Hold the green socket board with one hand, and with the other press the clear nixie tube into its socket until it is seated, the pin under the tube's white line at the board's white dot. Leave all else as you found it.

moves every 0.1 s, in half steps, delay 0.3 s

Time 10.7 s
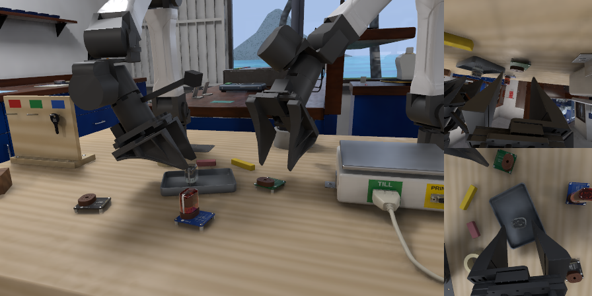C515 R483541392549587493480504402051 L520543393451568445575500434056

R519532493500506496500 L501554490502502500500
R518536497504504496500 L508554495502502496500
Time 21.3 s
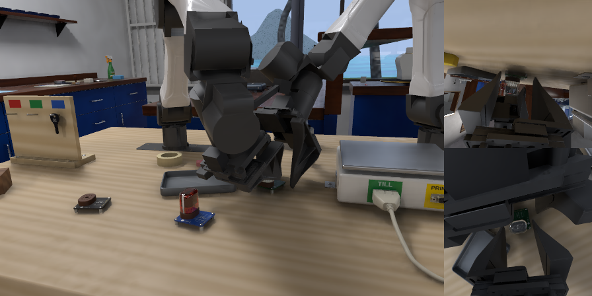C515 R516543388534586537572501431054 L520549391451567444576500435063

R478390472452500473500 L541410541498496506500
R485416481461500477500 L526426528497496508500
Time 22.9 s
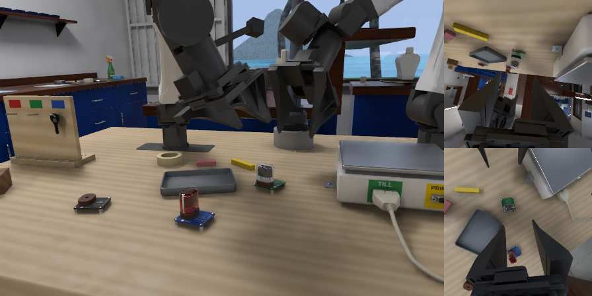C515 R511521380546588513570473434054 L530530404449566445576504435063

hold
hold
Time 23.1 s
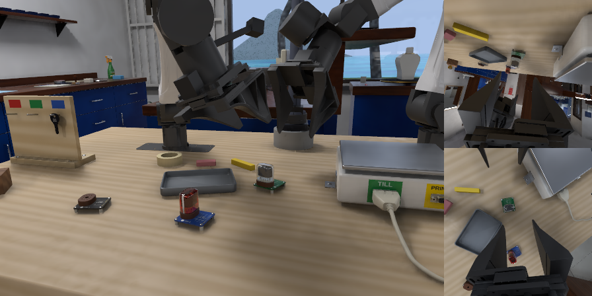C515 R511521380546588513570473434054 L530530404449566445576504435063

done
